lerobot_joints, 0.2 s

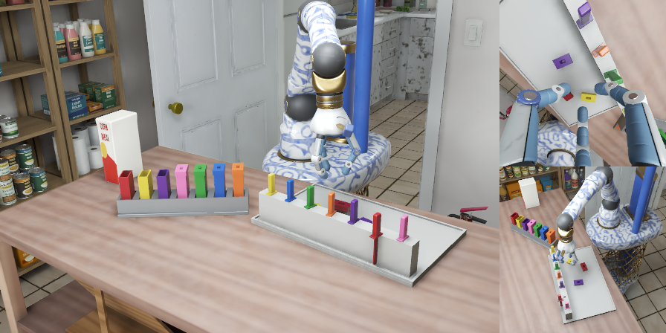R joints -44 25 -10 81 7 72 101, 456 317 1128, 1 6 -100, 39 -92 -5, 43, tips 0 -30 147, 26 14 146, -25 14 146. Torso joints 580. Base. Camera 1478 846 1611, -74 -55 -38, -59 81 -4
{"j1.pos": -44.2, "j2.pos": 25.1, "j3.pos": -9.6, "j4.pos": 80.7, "j5.pos": 6.9, "j6.pos": 72.0, "j7.pos": 100.9, "grip.pos": 30, "thumb_x.pos": 0.0, "thumb_y.pos": -29.6, "thumb_z.pos": 146.6, "index_x.pos": 25.6, "index_y.pos": 14.4, "index_z.pos": 146.3, "middle_x.pos": -25.0, "middle_y.pos": 14.3, "middle_z.pos": 146.5, "t1.pos": 580.4, "forward.pos": 0.0, "left.pos": 0.0, "turn_left.pos": 0.0}

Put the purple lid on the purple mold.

{"j1.pos": -48.8, "j2.pos": 28.6, "j3.pos": -9.4, "j4.pos": 78.3, "j5.pos": 7.2, "j6.pos": 70.2, "j7.pos": 110.6, "grip.pos": 30, "thumb_x.pos": 0.0, "thumb_y.pos": -28.9, "thumb_z.pos": 146.6, "index_x.pos": 25.5, "index_y.pos": 14.5, "index_z.pos": 146.1, "middle_x.pos": -25.0, "middle_y.pos": 14.7, "middle_z.pos": 146.4, "t1.pos": 580.3, "forward.pos": 0.0, "left.pos": 0.0, "turn_left.pos": 0.0}
